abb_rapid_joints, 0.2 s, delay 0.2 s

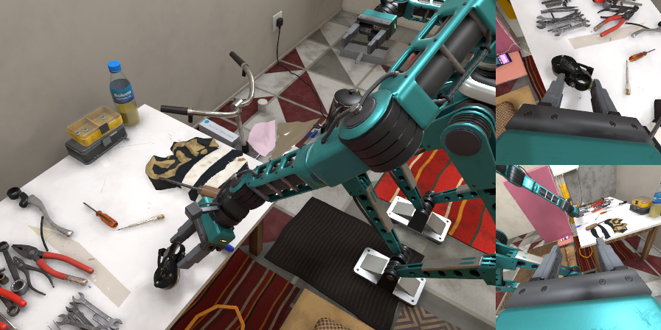R joints -8 18 -11 104 -86 72 -79, 333 -47 252, 8 98 -19, 99 -10 -9, 66. L joints 14 61 -58 63 0 -35 -60, 382 631 68, 43 58 -69, 84 -54 6, 50. Torso joints 21. Camera 15 894 771, 41 -56 -72, -81 -58 -1
T_ROB_R: MoveAbsJ [-8.0,18.3,-10.6,104.2,-86.3,71.7,-78.5], vmax, fine, tool0;
T_ROB_R: g_MoveTo 66.0;
T_ROB_L: MoveAbsJ [14.2,60.9,-58.3,63.0,0.1,-35.2,-60.2], vmax, fine, tool0;
T_ROB_L: g_MoveTo 50.2;
Set_torso [20.7];

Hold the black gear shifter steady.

T_ROB_R: MoveAbsJ [-0.3,17.4,-15.7,94.9,-88.8,74.9,-93.4], vmax, fine, tool0;
T_ROB_L: MoveAbsJ [10.0,68.1,-53.3,80.2,14.1,-39.7,-49.8], vmax, fine, tool0;
T_ROB_L: g_MoveTo 41.4;
